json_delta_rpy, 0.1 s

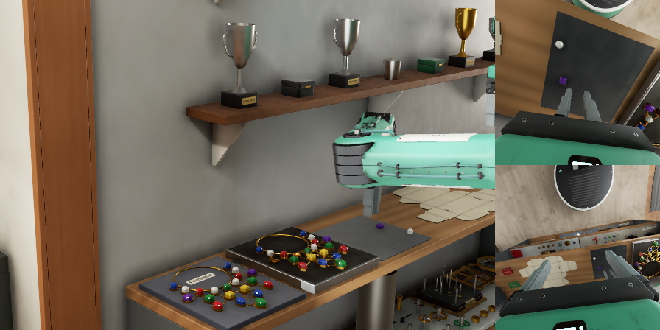R 402 -136 313, 0 0 -100, 0 100 0, 110. L 653 -4 56, 0 1 -100, -13 99 1, 23. Camera -387 1483 671, 68 -68 -27, -71 -71 2

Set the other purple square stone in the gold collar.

{"right": {"position": {"x": 0.0, "y": -0.5, "z": -0.1}}, "left": {"position": {"x": -1.5, "y": -10.6, "z": -1.5}, "rotation": {"roll": -0.2, "pitch": 0.0, "yaw": 0.3}}}
